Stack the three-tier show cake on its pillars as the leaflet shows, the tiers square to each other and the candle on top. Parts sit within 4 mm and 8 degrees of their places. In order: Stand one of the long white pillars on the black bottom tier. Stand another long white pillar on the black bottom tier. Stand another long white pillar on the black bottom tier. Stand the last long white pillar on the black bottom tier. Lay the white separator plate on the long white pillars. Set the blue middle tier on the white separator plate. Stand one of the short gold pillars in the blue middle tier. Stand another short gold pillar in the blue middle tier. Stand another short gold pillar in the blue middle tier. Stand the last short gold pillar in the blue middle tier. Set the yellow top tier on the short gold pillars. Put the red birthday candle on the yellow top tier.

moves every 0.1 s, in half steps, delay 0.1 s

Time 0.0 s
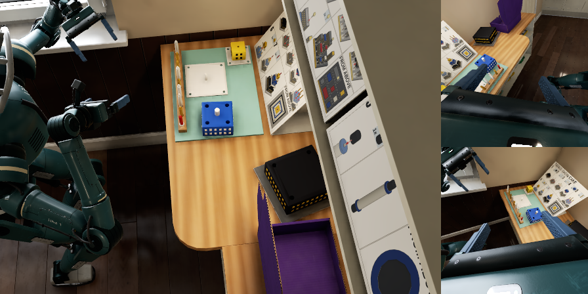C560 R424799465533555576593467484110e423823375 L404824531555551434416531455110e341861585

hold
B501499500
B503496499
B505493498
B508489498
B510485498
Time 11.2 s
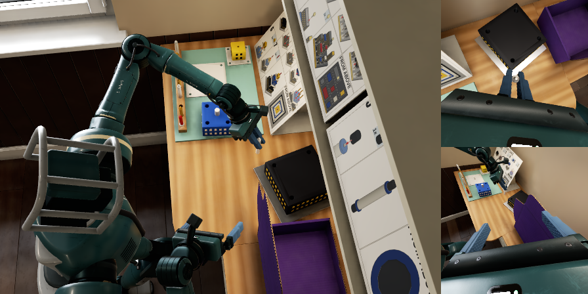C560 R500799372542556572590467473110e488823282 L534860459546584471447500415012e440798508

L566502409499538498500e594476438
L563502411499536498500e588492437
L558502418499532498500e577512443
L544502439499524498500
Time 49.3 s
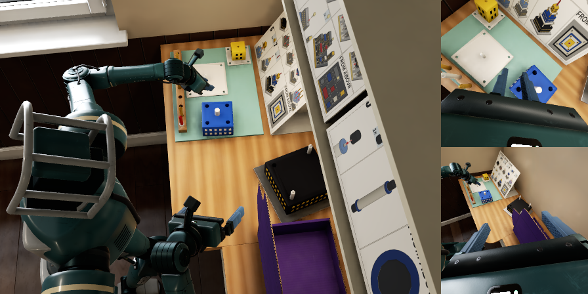C560 R500777372542555572590467473110e488801282 L488871532548581533558499419028e387830503

L410514567500496503500
L412514566500494503500e459518463
L416514562e469522466
L426512555498496501500e476512476
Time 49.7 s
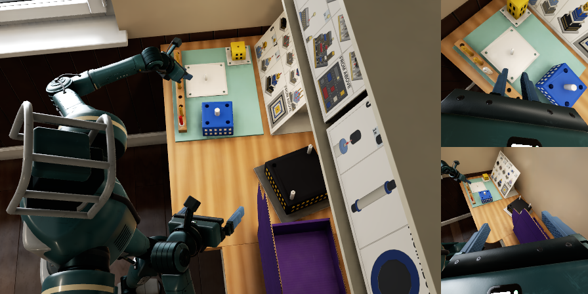C560 R500777372542555572590467473110e488801282 L469873547546582535561499421028e376833495

L445508540
L468504524501498502500
L486504511501498502500
hold
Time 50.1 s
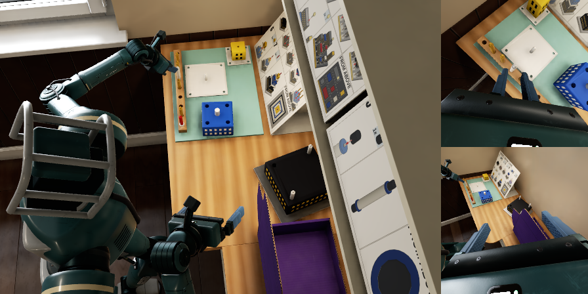C560 R500777372542555572590467473110e488801282 L457875555545582535563499422028e372835491

hold
hold
Le503508498
Le515534486
Le527556476
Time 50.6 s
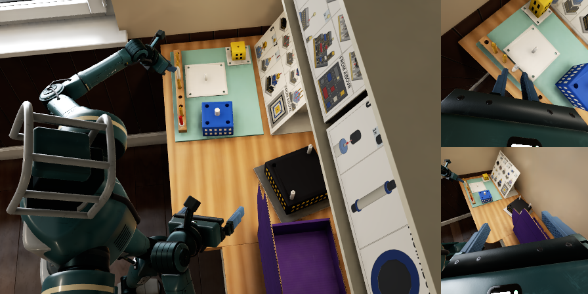C560 R500777372542555572590467473110e488801282 L457875556544582535563499422028e373835491

Le535562473
L502502499e540562474
Le548558473
Le552554473
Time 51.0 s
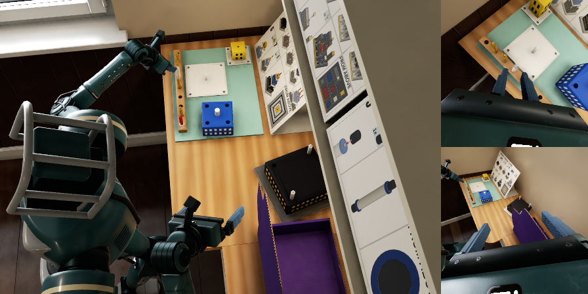C560 R500777372542555572590467473110e488801282 L457875556544582536563500422028e379848486

L499500498498500501500e556550474
L500502497e560546476
Le563540477
Le564534478
